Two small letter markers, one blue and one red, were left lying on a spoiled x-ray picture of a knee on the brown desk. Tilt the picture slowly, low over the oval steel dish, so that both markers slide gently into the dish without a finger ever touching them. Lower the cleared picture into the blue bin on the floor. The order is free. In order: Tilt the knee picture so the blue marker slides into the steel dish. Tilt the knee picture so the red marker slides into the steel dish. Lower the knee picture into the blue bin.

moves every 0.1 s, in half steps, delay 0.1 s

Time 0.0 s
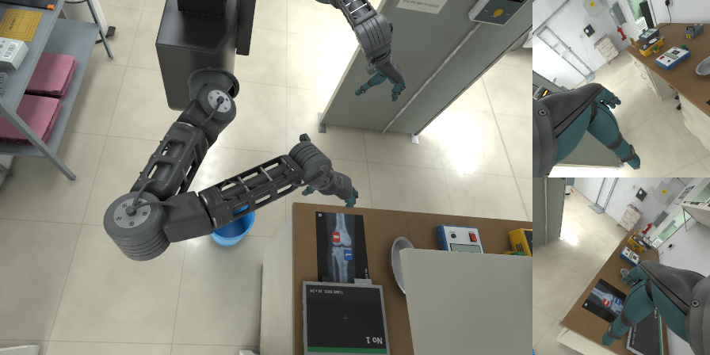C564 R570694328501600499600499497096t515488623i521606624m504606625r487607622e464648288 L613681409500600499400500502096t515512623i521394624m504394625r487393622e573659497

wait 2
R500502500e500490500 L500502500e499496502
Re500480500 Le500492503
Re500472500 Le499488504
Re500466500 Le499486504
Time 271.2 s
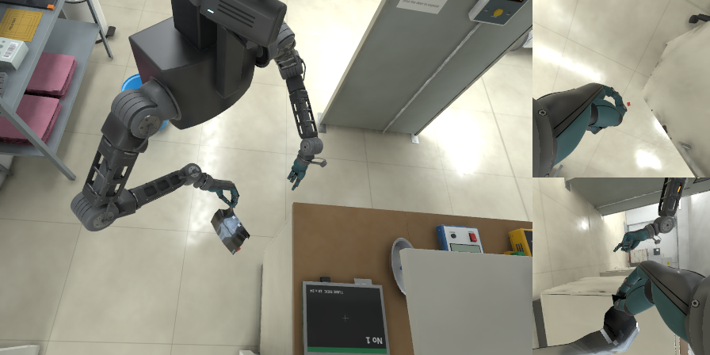C564 R509815361541570441587491548000t515542624i521553625m504551625r487548622e408741323 L576826388455547424476412459000t533422594i528390621m506460564r490463559e560750494

R500552500e502546501 L500554500e498546496
R500550500e500544503 L500550500e497546498
R500542500e500542500 L500542500e500544500
R500540500e498542499 L500540500e502542501
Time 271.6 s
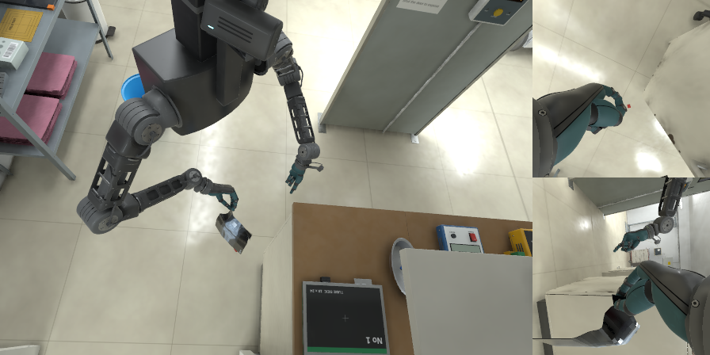C564 R509824361541570441587490549000t515542624i521553625m504551625r487548622e409748324 L576835388455547424476412460000t533422594i528390621m506460564r490463559e560757494

R500542500e498542499 L500542500e500542500
R500542500e500542500 L500542500e500542500
R500544500e500542500 L500544500e500542500
R500542500e498542499 L500542500e500542500
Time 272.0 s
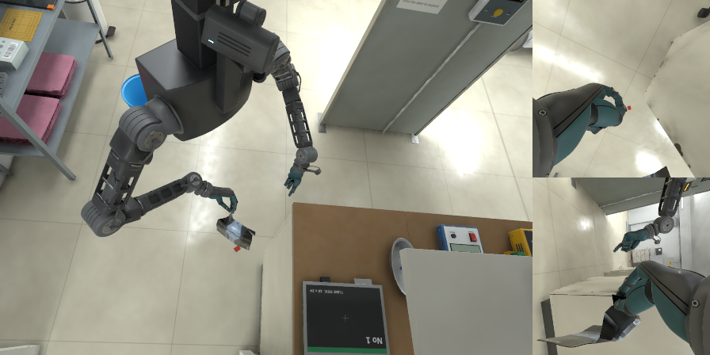C564 R509834361541570441587490549000t515542624i521553625m504551625r487548622e409759324 L576845388455547424476412459000t533422594i528390621m506460564r490463559e560768494

R500540500e498542499 L500540500e499542502
R500542500e498542499 L500542500e499544502
R500546500e500544500 L499546502e500544500
R500544500e500544500 L500544500e500544500
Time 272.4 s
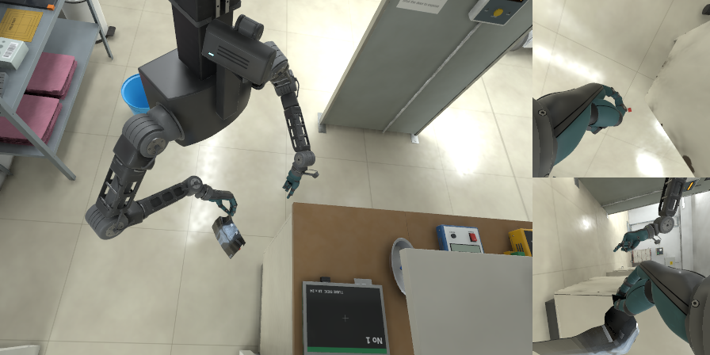C564 R509842361541570441587491549000t515542624i521553625m504551625r487548622e409765324 L576853388455547424476412459000t533422594i528390621m506460564r490463559e560775494

R500542500e498542499 L500542500e500544500
R500542500e498542499 L500542500e500544500
R500542500e500542500 L498542499e500544500
R500540500e498542499 L500542500e502542501
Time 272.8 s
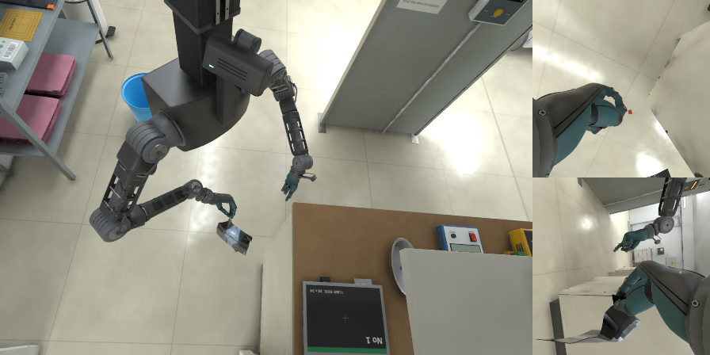C564 R509851361541570441587490549000t515542624i521553625m504551625r487548622e409774324 L576862388455547424476412459000t533422594i528390621m506460564r490463559e560784494

R500544500e500544500 L500544500e500544500
R500544500e500544500 L500544500e500544500
R500544500e500544500 L500544500e500544500
R500542500e500542500 L500542500e500544500
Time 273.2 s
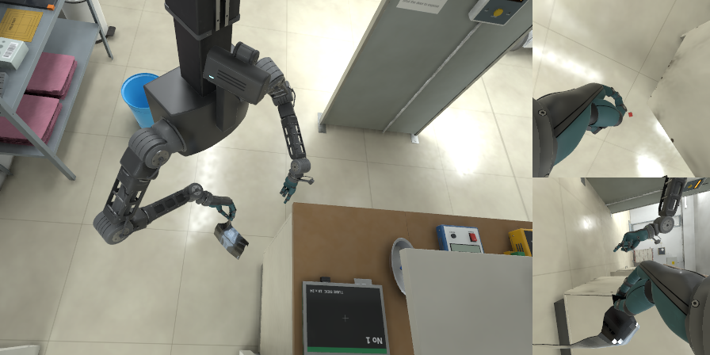C564 R509860361541570441587490548000t515542624i521553625m504551625r487548622e409783324 L576871388455547424476412459000t533422594i528390621m506460564r490463559e560793494

R500540500e498542499 L500538500e502542501
R500530500e498538496 L500530500e504540505
R500520500e498526496 L500520500e502528504
Re498512499
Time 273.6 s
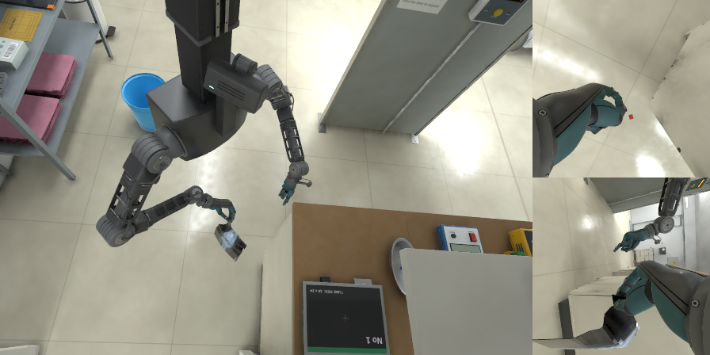C564 R509867361540570441587491548000t515542624i521553625m504551625r487548622e408793323 L576878388455547424476412459000t533422594i528390621m506460564r490463559e560803494

hold
hold
hold
R500506500 L500506500
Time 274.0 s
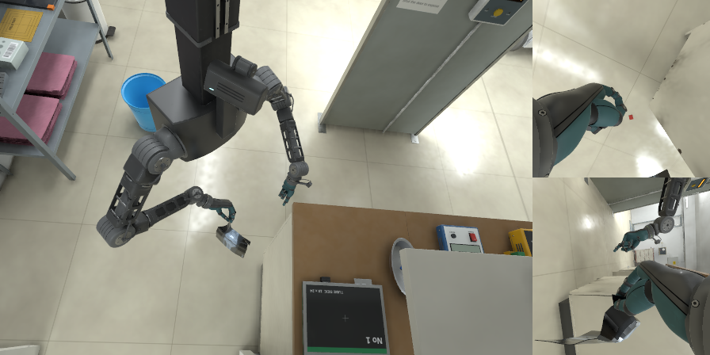C564 R509867361541570441587491548000t515542624i521553625m504551625r487548622e408793323 L576878388455547424476412459000t533422594i528390621m506460564r490463559e560803494

R500514500t500517493i499487494r501497498e500512500 L500514500e500512500
R500524500e500524500 L500526500e500524500
R500534500e498536499 L500534500e502536501
R500542500e500542500 L500542500e500542500
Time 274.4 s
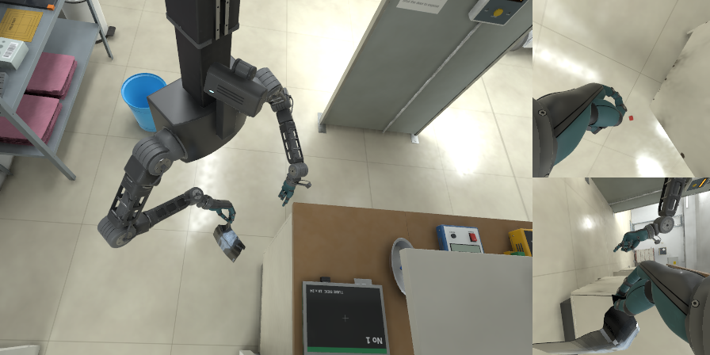C564 R509872361541570441587490549000t516541624i522553625m504550625r488547621e408798323 L576883388455547424476412459000t533422594i528390621m506460564r490463559e560807494

R500550500e502546501 L500550500e498546499
R500556500e503548502 L500556500e498546496
R500550500e502546501 L500550500e500546497
R500544500e500544500 L500544500e500544500
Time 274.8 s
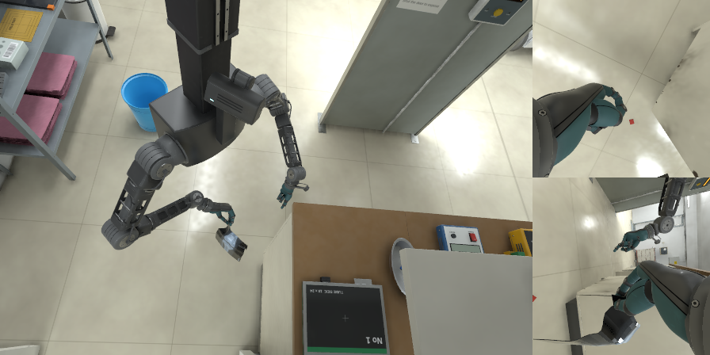C564 R509883361541570441587490549000t516541624i522553625m504550625r488547621e409807324 L576894388455547424476412460000t533422594i528390621m506460564r490463559e560817494

R500542500e498542499 L500542500e500544500
R500544500e500544500 L499546502e500544500
R500546500e500544500 L500546500e498546499
R500544500e498544499 L500544500e500544500
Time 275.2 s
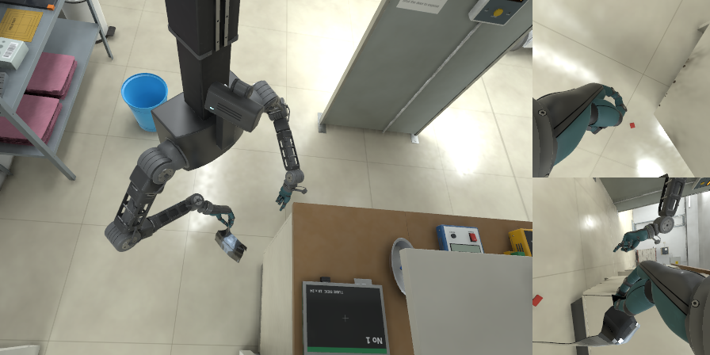C564 R509892361541570441587490548000t516541624i522553625m504550625r488547621e409816324 L576903388455547424476412459000t533422594i528390621m506460564r490463559e560826494

R500544500e500544500 L500544500e500544500
R500542500e498542499 L500542500e500544500
R500544500e500542500 L500544500e500544500
R500542500e498542499 L500542500e500542500
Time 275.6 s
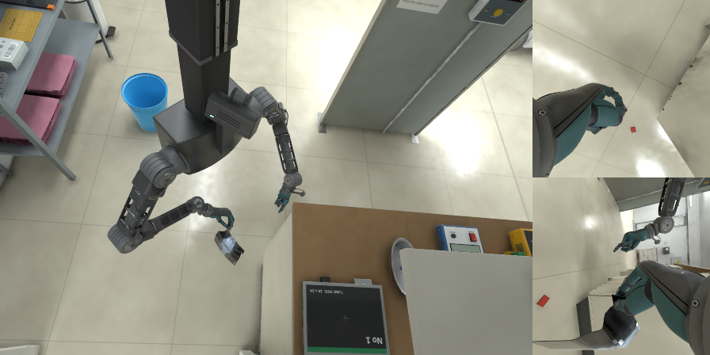C564 R509901361541570441587490549000t516541624i522553625m504550625r488547621e409825324 L576912388455547424476412459000t533422594i528390621m506460564r490463559e560835494

R500544500e500542500 L500544500e500542500
R500542500e498542499 L500540500e500542500
R500542500e498542499 L500542500e500544500
R500540500e498542499 L500542500e500544500
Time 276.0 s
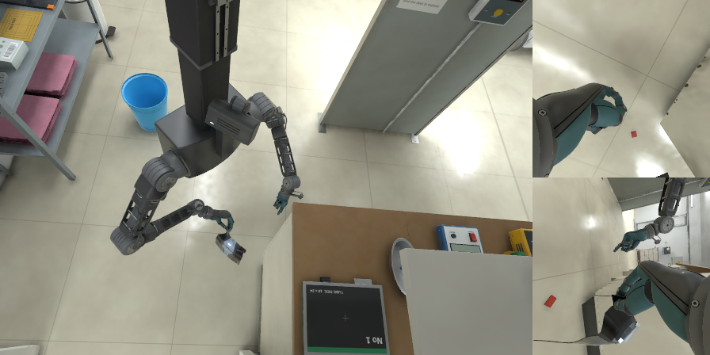C564 R509910361541570441587490549000t516541624i522553625m504550625r488547621e409834324 L576920388455547424476412460000t533422594i528390621m506460564r490463559e560844494

R498544499e500542500 L500544500e500544500
R500544500e500542500 L500544500e500544500
R500544500e500542500 L500542500e500542500
R500540500e500542500 L500540500e500542500
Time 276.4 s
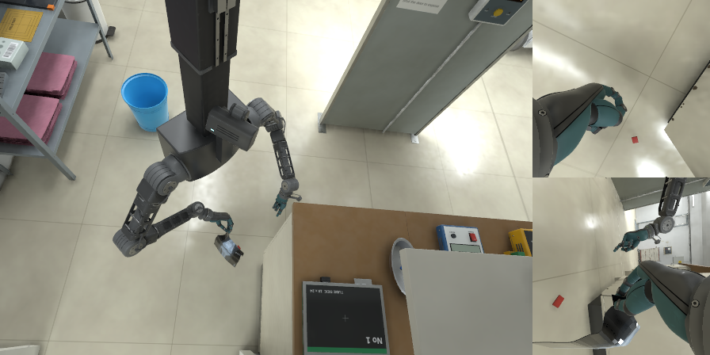C564 R509917361541570441587490549000t516541624i522553625m504550625r488547621e409841324 L576928388455547424476412459000t533422594i528390621m506460564r490463559e560851494

R500542500e498542499 L500542500e500542500
R500538500e498542499 L500540500e502542501
R500530500e498540496 L500532500e504540505
R500520500e498528496 L500520500e502528504
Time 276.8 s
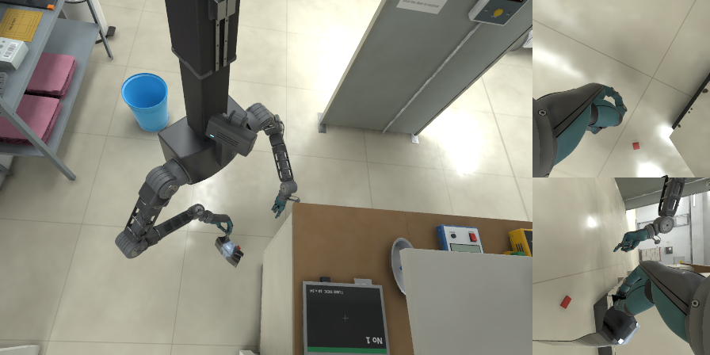C564 R509926361541570441587491548000t516541624i522553625m504550625r488547621e408851323 L576937388455547424476412459000t533422594i528390621m506460564r490463559e560861494

R500510500e498514499
hold
hold
R500506500 L500502500
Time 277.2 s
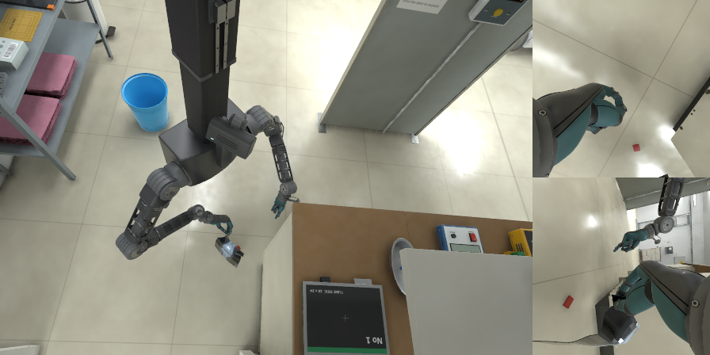C564 R509927361541570441587491548000t516541624i522553625m504550625r488547621e408853323 L576938388455547424476412459000t533422594i528390621m506460564r490463559e560863494

R500514503
R500524503
R499532504
R499540504
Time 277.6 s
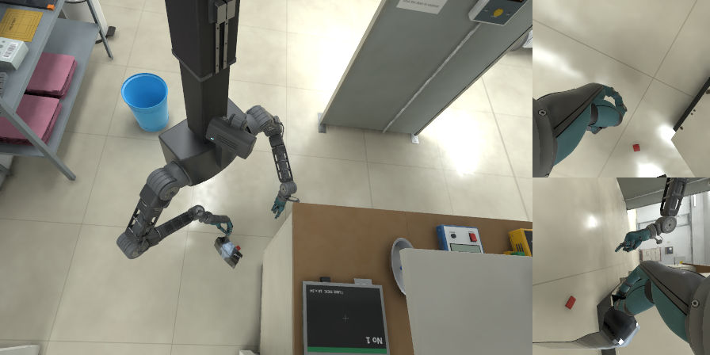C564 R509930361541570441587490549000t516541624i522553625m504550625r488547621e409854324 L576938388455547424476412459000t533422594i528390621m506460564r490463559e560863494

R501546506
R504548508
R506546509
R510544513500498500500
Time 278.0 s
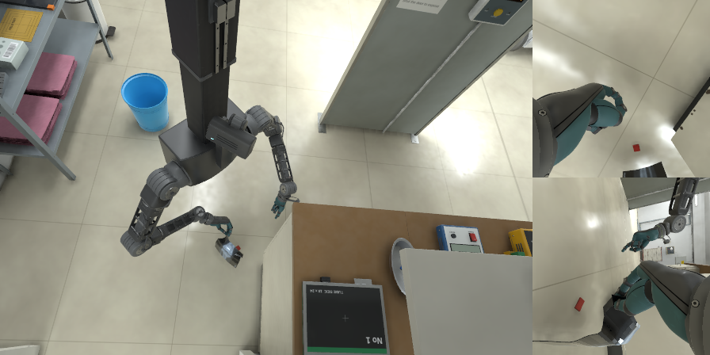C564 R509940362541570441587490548000t516541624i522553625m504550625r488547621e411858327 L576938388455547424476412459000t533422594i528390621m506460564r490463559e560863494

R515544514500494500500
R519542514500492500500e530518510
R522540514502490501500
R526536515500486500500
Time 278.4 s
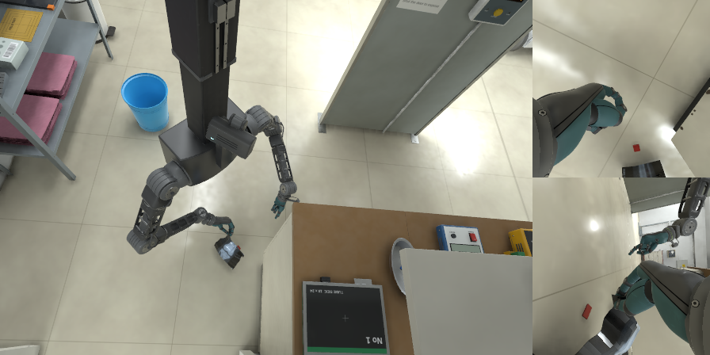C564 R513949366544570443584490553000t516541624i522553625m504550625r488547621e417863331 L576938388455547424476412459000t533422594i528390621m506460564r490463559e560863494

R528534516500484500500
R527534518500486500500t501518493i498487494r500498499
R528534516502486501500
R528534516500486500500
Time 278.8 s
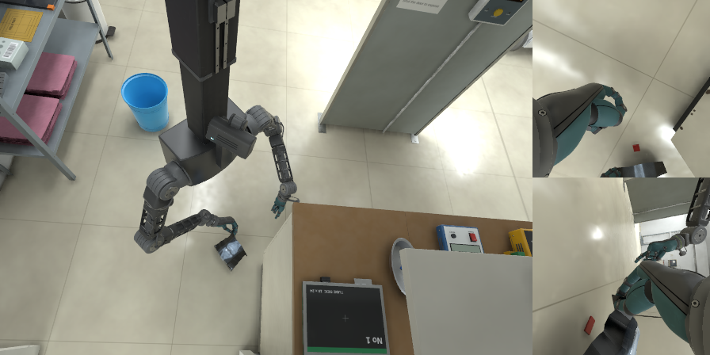C564 R518956369549570447579491560000t516541624i521553625m504550625r487547621e422866332 L576938388455547424476412459000t533422594i528390621m506460564r490463559e560863494

R529532514500488500500
R528534516500490500500
R529534514500490500500
R528534516500492500500
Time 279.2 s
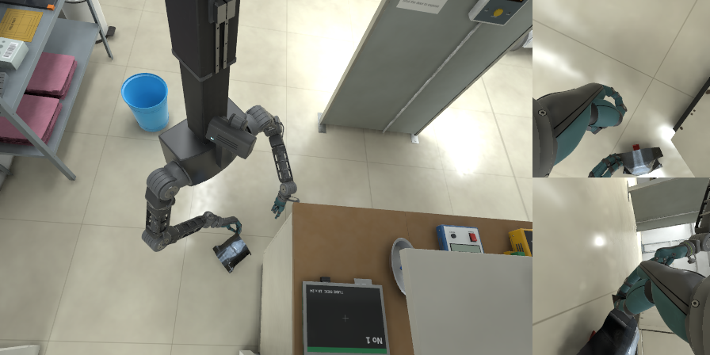C564 R525964372553570452573491567000t515541624i520553625m504550625r487547621e431869336 L576938388455547424476412459000t533422594i528390621m506460564r490463559e560863494

R526532515502494501500
R522530514502496501500
R517524508
R511518506500498500500
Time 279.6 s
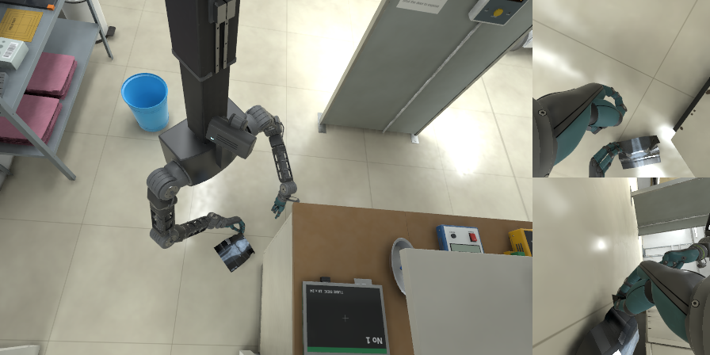C564 R530969375555570454571490570000t515541624i520553625m504550625r487547621e437871339 L576938388455547424476412459000t533422594i528390621m506460564r490463559e560863494

R506510505
R502506501
hold
hold
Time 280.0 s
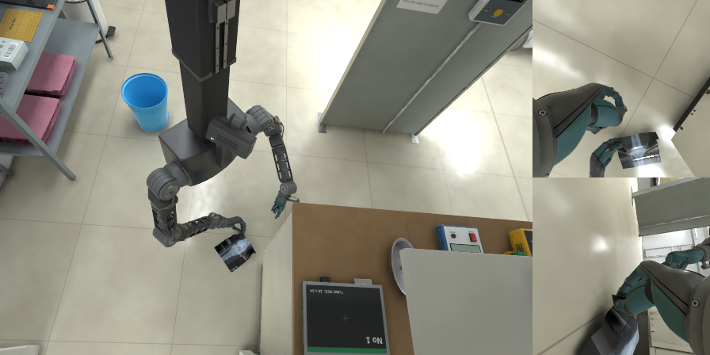C564 R531971375555570454571490570000t515541624i520553625m504550625r487547621e440872341 L576938388455547424476412459000t533422594i528390621m506460564r490463559e560863494

hold
R503498502501500498500
R505498504502500497500
R508498509505500494500
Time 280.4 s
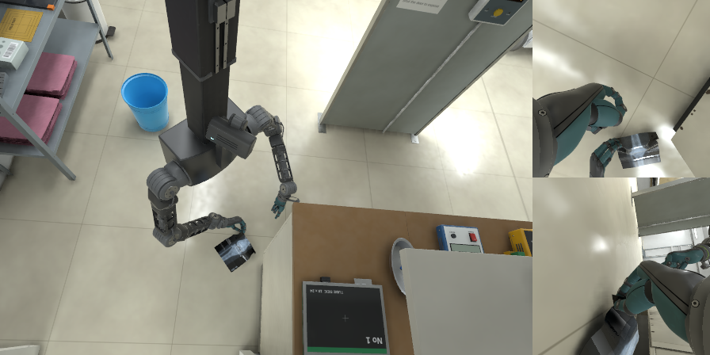C564 R531971376555570455571490570000t515541624i520553625m504550625r487547621e440872341 L576938388455547424476412459000t533422594i528390621m506460564r490463559e560863494

R512496511507500490500
R515494514508500489500
R516496515508500489500
R516496515507500490500
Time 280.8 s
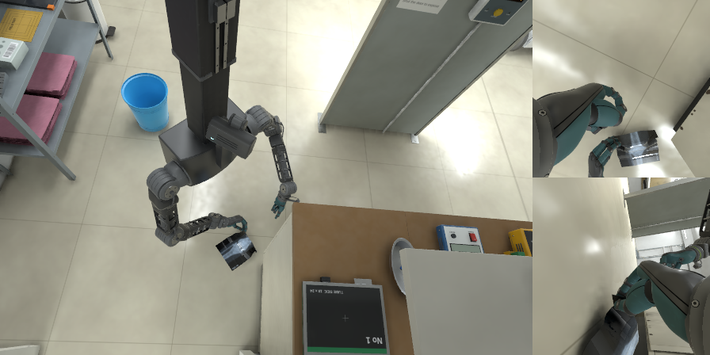C564 R534970378560568458570482569000t515541624i520553625m504550625r487547621e442873342 L576938388455547424476412459000t533422594i528390621m506460564r490463559e560863494

R515496514507500490500
R512496511506500492500
R507498508504500495500
R503498502
